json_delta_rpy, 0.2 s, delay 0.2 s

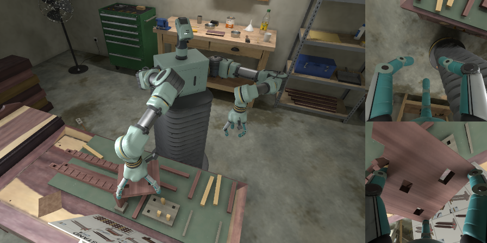R 535 -413 228, 0 1 -100, 96 -26 0, 142, tips 0 -83 145, 76 43 143, -76 43 143. L 433 119 231, 0 0 -100, 0 -100 0, 60, tips 0 38 147, 33 -19 147, -33 -19 147. Base. Camera 998 -449 969, -67 32 -67, 41 91 3

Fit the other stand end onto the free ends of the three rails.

{"right": {"position": {"x": 0.3, "y": 0.7, "z": 0.1}, "grip": 0.99}, "left": {"position": {"x": 0.3, "y": 0.6, "z": -0.2}}, "base": {"forward": -18.1, "left": -15.0, "turn_left": -1.6}}
